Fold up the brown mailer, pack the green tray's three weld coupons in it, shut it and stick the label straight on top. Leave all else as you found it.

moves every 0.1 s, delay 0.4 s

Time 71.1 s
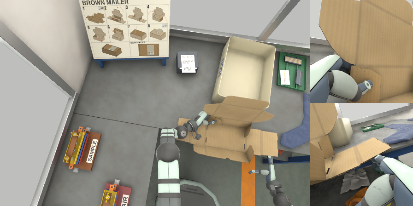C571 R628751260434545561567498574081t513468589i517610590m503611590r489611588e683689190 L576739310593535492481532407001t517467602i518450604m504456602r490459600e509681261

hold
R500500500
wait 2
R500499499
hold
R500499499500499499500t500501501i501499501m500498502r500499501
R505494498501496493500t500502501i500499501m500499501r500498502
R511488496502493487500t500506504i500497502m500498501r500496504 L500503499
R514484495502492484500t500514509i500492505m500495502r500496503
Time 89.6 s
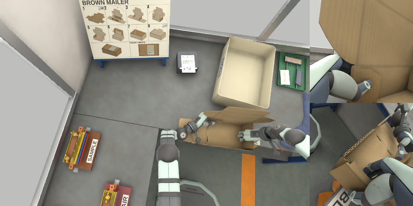C571 R617743285521598497403521514017t514527603i518556604m504557604r489558602e655657231 L577739309594534497482543412001t516466602i518450604m504455602r490459600e509685261

R498498501t502528486m500490497r500497500
Rr500497499
R499499501r501496499
R500499501
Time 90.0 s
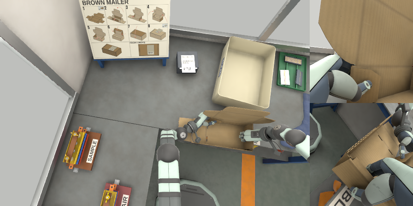C571 R617743285521598497403522514011t514529602i517553604m504553604r489553601e655657231 L576739309594534497482543412001t516466602i518450604m504455602r490459600e509685261

R501499500500500501500
R502498500501501502500
R503498500501501504500
R503498499501500506500
R504498499501500508500t502528485i499482493m501487494r500495498
R504498499501500508500
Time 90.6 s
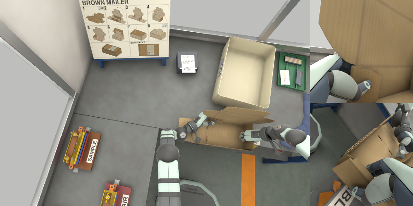C571 R617743285520598497403520513010t513530603i518553604m503553605r490552601e656657230 L576739309594534497482543412001t516466602i518450605m504455602r490459600e509685261

R503499499501501505500
Rt502526487i500480492m500486494
L499504498
hold
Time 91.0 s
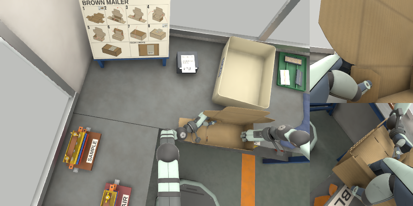C571 R618743285509600499401509514009t513532602i517553604m504554605r490553602e660659228 L577739309594534497482543412001t516466602i518450605m504455602r490459600e509685261

hold
R500499499501500501500t501514494i501490496m501493497r500497499 L501504498t490485492i499519491
R500499499501500502500t501500500i501500500m501500500r500500501 L502504498499500501500t490488494i499517492m500502499r500499501
R500498500500500503500t500499500i500501500m500501500r500501500 Lt491490495
R500499500500499503500 L501504498499501501500t491491496i501516493m501502499
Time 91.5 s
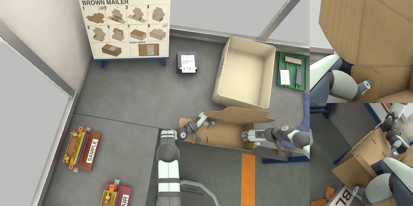C571 R618743285508600499401508514009t512532602i515553605m503553605r489553602e661660227 L577739309594534497482543412001t516466602i518450605m504455602r490459600e509685261

Rt500501499i499500499m500500499r500501499 Lt491492497i498513495m501501500r499499500
R499499499501500502500t500501499m500500499 Li497512495
R499499499501500503500t500497499i500504500m500504499r500505500 Li498513495m500499501
R499498499500501503500t500496500r500503500 Lt492492496
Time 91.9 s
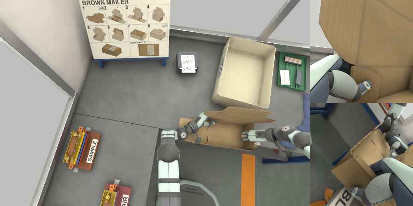C571 R618742285504600499401504513015t512528603i515555605m503556606r489555602e661661227 L577739309594534496482542411002t516467602i520450605m504455602r490458601e510685261

R499490496500507502500t500492501i501508501m500506500r500506500 Lt493493497
R499481491501514501500t500492501i502506500r500503500
R500476489502518501500t500492501i502506500m501506500r500505500e523497476 Lm500501499
R500477489501518502500t500496501i502501500
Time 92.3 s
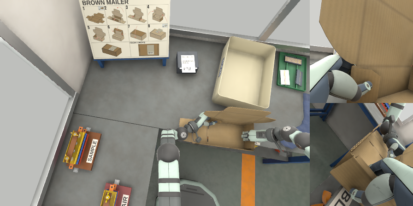C571 R618742285500600500401500514022t512525603i515559605m503559605r489559602e662661226 L577739309594534496481542411003t515467602i518450605m504453603r489457601e510685261

R501480491501518502500t501496501i501503500r501505500 Lt493493497i499513495
R501483493502517502500i500501500
R501488494502517503500t500495500i500504500m500502500r500504500
R502492496503518503500t500498500i500501500m499501500r499500500
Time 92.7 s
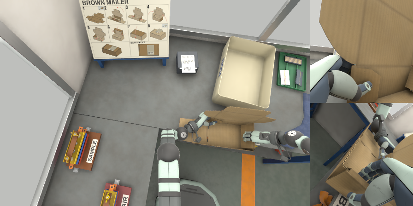C571 R617734282499600502406498534036t512516604i517565605m503565605r489565602e671660216 L577739309594534496481542411003t514467602i518450605m504454603r489457601e510685261

R503494497503518503500t500495500i500504500m499504500r500503500
R503494498503517503500t500498500i500501500m500502500r500501500
R502495498503517503500t500495500i500504500m500505500r500504500
R501495498503517502500t500498500i500502500m500501500r500501500
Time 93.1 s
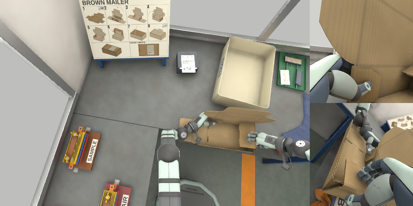C571 R618728279496600505418493557043t512512605i517568605m504568605r490569602e677659208 L577739309594534496481542411003t514467602i519450605m504454603r489457601e510685261

R500497497504517502500t500495500i500505500m500504500r500504500
R499499497504518502500t500498500i500502500m500501500r500502500
R498502497503518503500t500495500i500505500m500504500r500505500e501506499
R498503497503517502500t500498500i500502500m500502500r500502500
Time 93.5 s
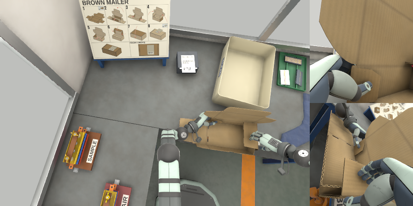C571 R619725279493599512439487578051t512508605i518571605m503572605r489572602e680660202 L577739309594534496481542411003t514467602i519450605m504454603r489457601e510685261

R498503497503517502500t500495500i500505500m500505500r500505500
R497504498503518502500t500498500i500503500m500502500r500502500
R495505498503518502500t500495500i500506500m500505500r500505500
R494505498503518501500t500497500m500502500r500502500
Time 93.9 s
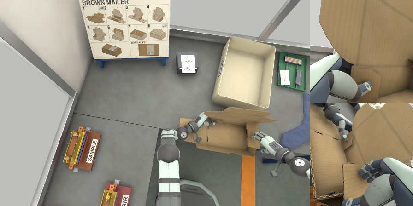C571 R619726278493598518459481589058t512504605i518575605m503575605r489575602e681662201 L577739309594534496481542411003t514467602i519450605m504454603r489457601e510685261

R494505499503517500500t500495500i500506500m500505500r500505500e484498527 L500503499
R492505500503517500500m500503500r500503500e477497535
R491505501503517500500t503494499i500506499m500505500r500505500e468495542
R492504501503515499500i500503499r500503500e462494543
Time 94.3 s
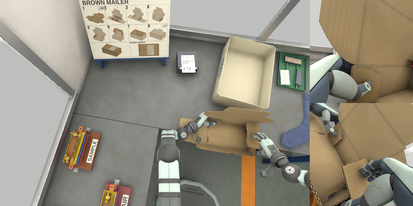C571 R618727278496597524485476596068t512500605i518581605m503579605r489580602e678662207 L577739309594534496481542411003t514467602i519450605m504454603r489457601e510685261

R495503502502510499500i500501500m500502500
R498503504500505500500t502502501m500498500r500498500
R501504504498502500500t501505501i500497501m500496500r500496500
R501504503497501500500t500507501i500495501m500495500r500495500
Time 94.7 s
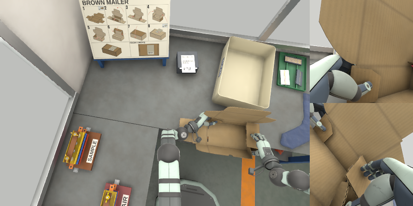C571 R615730278502596529510471595080t511494604i518588605m503584605r489584602e666660222 L577739309594534496481542411003t515467602i519450605m504454603r489457601e510685261

R500505504493501501500t500505500i500495500m500495500r500495500
R500506504490501502500t500504500i500495500
R500508502492500502500i500495500m501497501
Rt501503501i500498501m501497502
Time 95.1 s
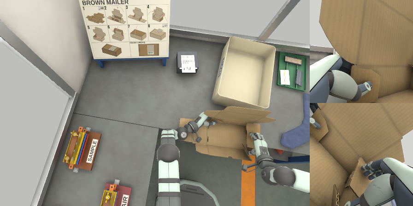C571 R614731279505596528516472595076t512496605i518587605m503582605r489582602e663660225 L577739309594534496481542411003t514467602i519450605m504454603r489457601e510685261

Rt501511500i500493501m501496502 Lt494494498
Rt501518500i500489501m501494502
Rt501518499i500488501m501494502
Rt501512499i500489500m501493501r500494500
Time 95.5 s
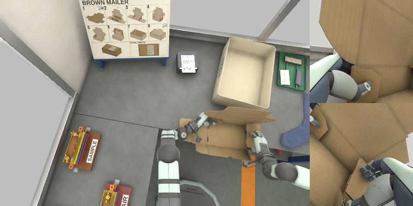C571 R614731281503598521518478596066t512501605i517581605m503578603r489578602e663659225 L577739309594534496481542411003t514467602i519449605m504453603r489457601e510685261

Rt500507499i500492500r500493500
Rt500503500i500494501m501494502r500494500
R500508497t501500500i500496501m501495502
R500503498497500500500t500499500i500497500m501496502
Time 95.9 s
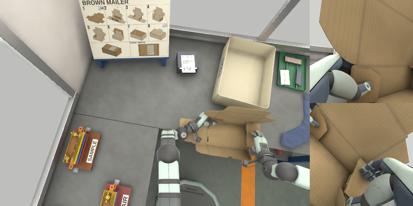C571 R614731281503597522518478596058t513508605i517579606m503577603r489578602e663659225 L577739309594534496481542411004t514468603i519449605m504453603r489457601e510685261

R500498498500499501500t500499500
R505496496502494505500t500498500m500497501r500501500
R511495494504490510500t500498500m500499500r500504500
R515495492506489513500t500497500m500501500r500505500 Lt494491497i498515495m499504500
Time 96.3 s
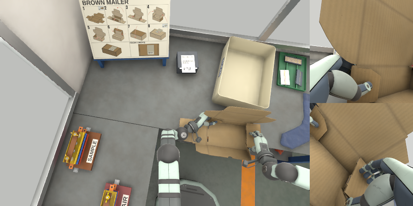C571 R614730281503597522518477596058t513506605i517578606m503577604r489571602e663659225 L577740309594534496481542411004t514468603i519449605m504454603r489457601e510685261

R515495491507491514500t500497500i500501500m500503500r500505500
R515497491507498514500t500494500i500504500m500505500r500506500
R515500489506505515500t500497500i500502500m500502500r500503500
R514502488505509515500t500495500i500504500m500504500r500504500
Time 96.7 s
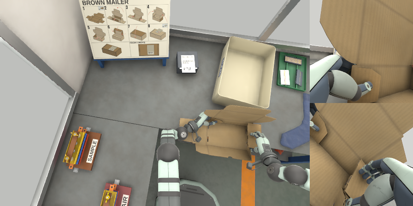C571 R618729280489595528510473596059t512504605i517576605m503575605r489574602e678664208 L577740309594534496481542411003t514468603i518450605m504454603r489457601e510685261

R514504488505510515500t500498500
R512506489503509513500t500495500i500506500m500506500r500506500
R508506489501509511500t500498500i500502500m500503500r500503500
R506508490499509510500t500496499i500504500m500505500r500505500
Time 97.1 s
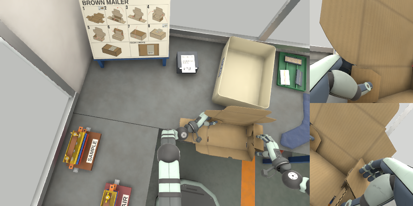C571 R623728276472589536517468593066t512500605i518579605m503579605r489579602e686672190 L578739309594534496481542411003t514468603i518450605m503455604r489457601e510685261

R505509491498509509500i500502500m500503500r500502500
R504509492497508509500t500495499i500505499m500505500r500505500
R503510492497508509500t501498500i500501500m500501500r500501500 Lt494491496m501503498
R503510493497509509500t501496499i500503499m500503500r500504499
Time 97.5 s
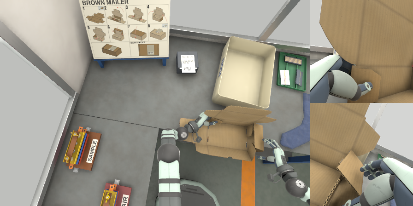C571 R628731271461581544538471588077t512495605i518584605m503584605r489585602e687675182 L578739309594534496481542411003t514468603i518450605m503455604r489457601e510685261

R502510494497509509500m500503499
R499511496495508510500t500494497i500506497m500506498r500506497
R497512497492507511500t500492496i500509495m501508496r500508496
R498508499494504508500t499491495i500511494m501509495r500509495
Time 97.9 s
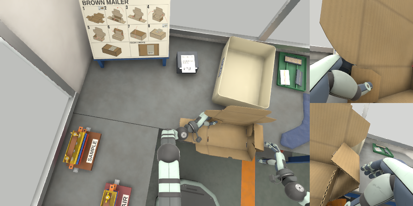C571 R630736268456577545552481583081t513491604i518588605m503588605r489589602e688676181 L578739309594534496481542411003t514468603i518450605m504455604r489457601e510685261

Rt500494496i500510494
R499500499m500503498
hold
R498499500501501499500t501500500i500502498m500499500r500499500
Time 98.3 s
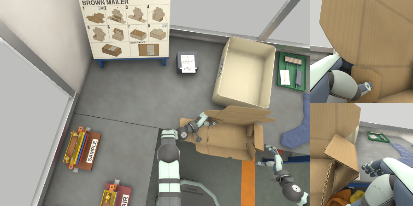C571 R629740267449575544562496578081t513482600i518595602m504597601r489597598e687677183 L578739309594534496481542411003t514468603i518450605m504455603r489457601e510685261

R490498502503506497500i500502498e496510515
R482497504504511496500t499500500i500496501m500498501r500498501
R483496505502512498500t499504502i500497501m500496503r500496503
R488495505500510499500i500492503m500499500r500493504
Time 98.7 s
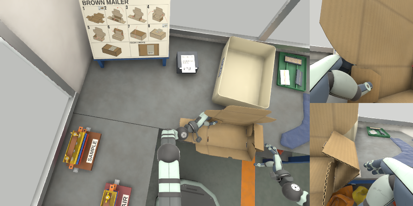C571 R629740267449574544562496578081t513480598i517598600m504600600r489600596e687677183 L578739309594534496481542411003t514468603i518450605m504455603r489457601e510685261

R492495505499506499500t501516505i500486504m500497500r500491505
R495495504498502498500t502523506i500484504m500495500
R497497503498501497500t502521505i500491502 Lm500504498
R499498502497501496500t501517503i500495501m500495502r500497500e489513521
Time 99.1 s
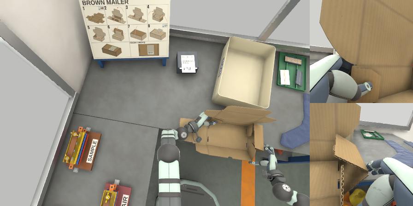C571 R624739269459575553573492568081t512481599i517592603m504597601r489597598e684681194 L578739309594534496481542411003t514468603i518450605m504455603r489457601e510685261

R499497503497501496500t501512501i500496500m500496502r500497500e484516528
R500496505497501497500t501510500i500495500m500495502r500497500
R495497505497501498500t502511501i500490499m500490503r500497500e479493539
R496497504497501496500t502518501i500483495m500485502r500494500e475469547
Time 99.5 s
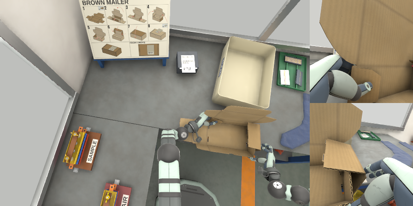C571 R622737271463577552575491566069t512501604i517574608m504592601r489589602e681683200 L578739309594534496481542411003t514468603i518450605m504455603r489457601e510685261

R499495505497499492500t504520498i500483495m500486501r500491500e474454541
R499495505496497489500t503517496i500486496m500487499e474454534
R498495504495496489500t501482499i501498500m500502500r500499500e475461526
R496495504495496489500t500485500i501499500m500504500r500501500e474467521
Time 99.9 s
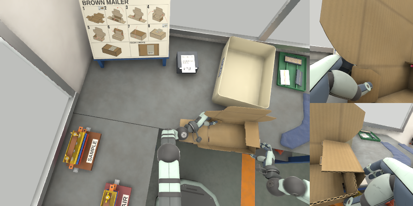C571 R620736272467581549575490566045t511514606i516563607m504580605r489584602e672680215 L578739309594534496481542411003t514468603i518450605m504455603r489457601e510685261

R494496503496496488500t500497501i501501500m500503500r500501500e467467522
R493496503496496487500t501506500i500507500m500504500r500506500e459462522
R493496503498497485500t502501500i500514501m500506501r500508500e437459525
R493495502501498483500t502496499i501515500m500505500e418460524
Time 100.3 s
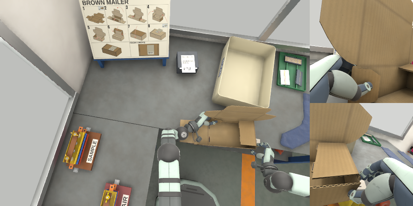C571 R620734274478588543569483571042t511510605i517555604m504575605r489579602e662663227 L578739310594534496481542411003t514468603i517450605m504455603r489457601e510685261

R494495501503498482500t503495499i502513500m500502500r500502500e412472517
R496495500503497482500t503496499i503504500m500499500r500499500e419485508 Lm500505497
R496495500503494483500i502500500m500495500r500496500e434495502
R496497501502491485500t501500500m500494500r500492500e449501498
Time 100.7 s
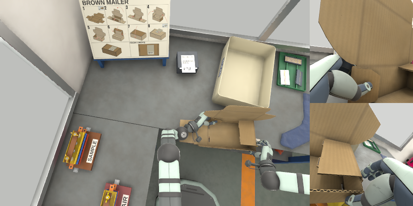C571 R618733275492592540561473574049t510511605i516566605m504579605r489585602e636647237 L577739310594534496481542411003t514468603i517450606m504455603r489457601e510685261

R496499501501488488500r500490500e462500496
R495499501499485490500m500495500r500489500e477497495
R493499501497483492500t500501500m500495500r500489500
R493501501496481495500i504500501m500495500r500495500
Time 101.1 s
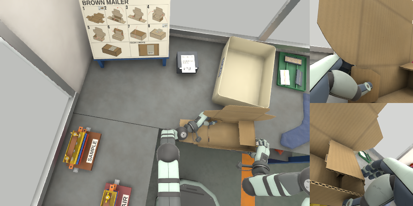C571 R617731275512589544547456577058t513505604i516574605m504577605r489583602e607643239 L577739310594533496482542411003t514468603i517450606m503456603r489457601e509685261

R494502501496483497500t500501500m500495500r500495500
R494502502496485498500i505500501m500498500
R492502501495486499500t501514500i504495500m500497500e542472485 Lt501488495i500513495m500502500
R490501502495486498500t502528496i504489499m500493499e537475483
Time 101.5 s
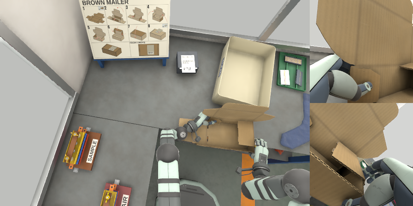C571 R616731275514589544521454586054t513504604i513570605m503571605r489569602e605640237 L576739310594534497482542411002t514468603i517450606m503456603r489457601e509685261

R490500503494486496500t503539489i503484496m501488497e527480485
R490501502491486497500t499495500i503509501m501500500e517486488 Lt500491496m501505498
R491502503489486498500i502520503m500504501
R491502503488485500500t498481505i502523506m500503502r500497500
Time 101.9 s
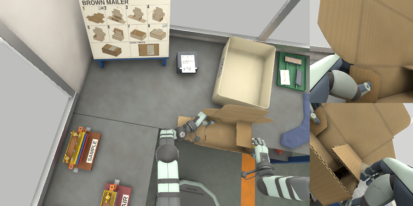C571 R615732276510591541502459591031t513517604i514557604m503566605r489566602e621630232 L576740310594534497482542411002t514466602i518449606m503454604r489457601e509685261

R490502504487484501500t500491501i504527504m500503500r500501500
R490504505486484502500t500498500i504529504m500501500r500499500 Lt500490496m500503498
R489507505486484502500t500497500i506534503m500503500r500502500
R488510504486485502500t500499500i506535502m500501500r500500499
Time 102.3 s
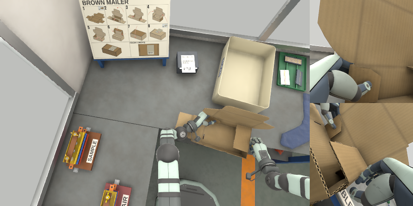C571 R614732276508595529483473595028t513516604i515549601m504565605r489566602e628624227 L576740310594534496481541411002t514466601i518450605m504454604r489457601e509685261

R486513504484485502500t500497500i508541500m500505501r500503500
R486515503485487502500i508544498m501506501
R499501502500500500500t500502500i509544498m501505502r500499500 L499501502500500500500
R499501502501502499500i510544498m502504503r500496500
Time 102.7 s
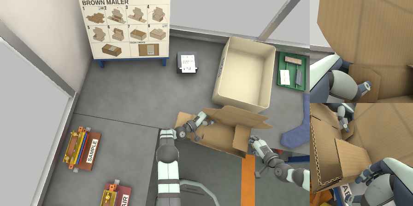C571 R614731276503599515466487593032t513513604i516551603m503564605r489566602e633622224 L575740310594534496481541411002t514466601i518449605m503453604r489457601e508686261

R496501505499499499500t500504500i509535496m501498501
Rt500502500
Ri508525495m500497499
Rt500499500i506523495m500500499r500501500
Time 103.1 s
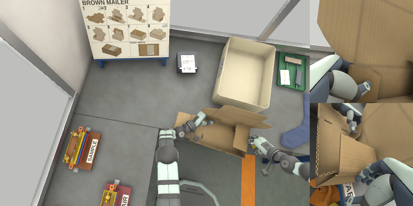C571 R616731277502600509461492592041t513513604i518566606m503567605r489567602e634622223 L573740312594534496482540410002t514466601i518449605m503453604r489456601e507686260

R491500501500502503500i505520496 L508501494499501500500
R490501500501509506500i504520496 L508502494497501501500
R490501500502514509500i500505499 L508503495497501502500
R490501501502516509500t500501500i500498500m500499500r500499500 L509503496496501502500
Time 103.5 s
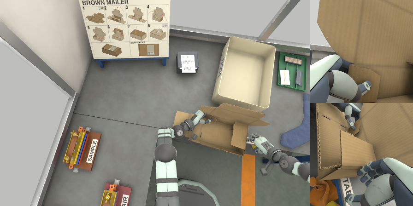C571 R616731277503600508460494592039t513515604i519570606m503564605r489564602e634622223 L572740312594534497482540410002t514466601i518449605m503453604r489456601e507685261

R491501502502516509500t500500501i500499500m500501500
R492501501501516509500t500506499i501501500m500498500r500498500 L507503496498500501500
R493501501501516509500t501512498i501500500m500496499
R494501501502516509500t501516497i501498500m500494499r500498500
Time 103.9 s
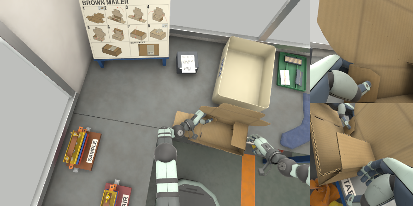C571 R614732277495599510477489597038t513514604i517566605m503565605r489565602e634623223 L573740312594535495481537409002t514466601i518449605m503453604r489456601e507684261

R495500501502516509500t501510498
R495500501502516509500t499492502i501507502m500501501
R496500502502514508500i502510502m500502501
R496499502502511505500t499492502i502511503m500500501r500498500
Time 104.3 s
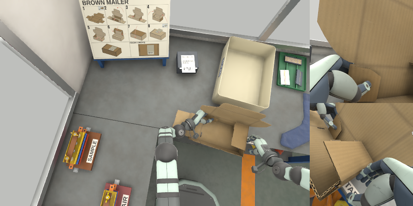C571 R612732277486598515503486599024t513522603i516556604m503562604r489563602e632623225 L573740312593535494482534408002t514466601i518450605m503453604r489455601e508683261

R497499502503510502500t500495500i502515502m500502500r500501500
R497499501506509498500t500499500i503515502m500501500r500501500
R496497502508507494500t500497500i503516501m500502500r500502500
R496496502510504491500i504512501m500502500e463513511
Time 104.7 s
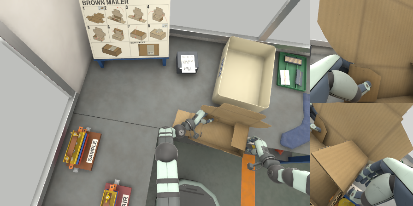C571 R611732278479595522529485595026t512519605i516554604m503561605r489562602e627624227 L574740312593535494481534408002t514466601i518450605m503453604r489455601e508683261

R496495502512500490500t501496500i504510500m500503500r500503500e476519514
R496495502513495490500t502498500e489524516
R495496501512490490500t503494500i504508499m500504500r500504500e495522514
R496498500509487491500t504492499i500503499m500506500r500507500e501517509
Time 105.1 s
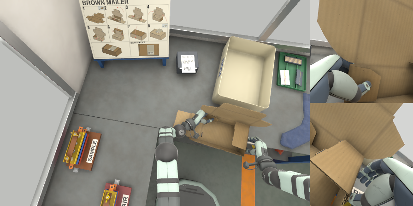C571 R611732278488594532537475589036t511516605i517567606m503562605r489563602e613627230 L574740313593535494482534408002t514466601i518450605m503453604r489455601e508683261

R497499499506490494500t505491500i498499500m500507500r500507500e516511506 L503503496
Rt506493500i497497500e534509504
R500501499501499500500t507496500e543509502
Ri499498500e544511500
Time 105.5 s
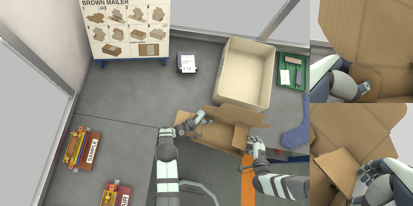C571 R610730279498588547523455586048t509510604i521576605m503566605r489567602e610635235 L574740312593535494481534408002t514466601i518450605m503453604r489455601e508683261

Rt507499500e541514499
Rt507500501e540515497 Lt500490497i499512496r501502499
Re538516495
Rt507501501e536517493
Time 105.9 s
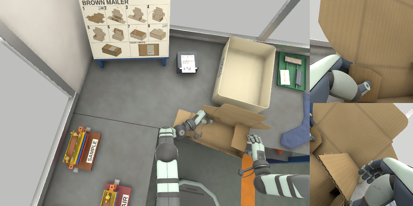C571 R609729279497587550516451586057t511503604i518573605m503572605r489572602e626638236 L574740312593535494481534408002t514466601i518450605m503453604r489455601e508683261

Rt507502501e533518492
Rt507503500e529518492
Rt507503500e525517492
Re523516491
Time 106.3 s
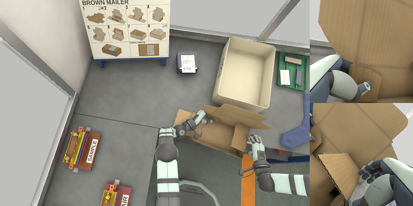C571 R609729279498587550516451586057t512503604i517572605m503572605r489573602e643644234 L574740312593535494481534408002t514466602i519450606m503453604r490455601e508683261

Rt507503500e521514491
R495502499500499501500t507503501i500501500m500501500r500501500e505500497
R493503498501496500500e470467508
R494503498501494499500e437446514
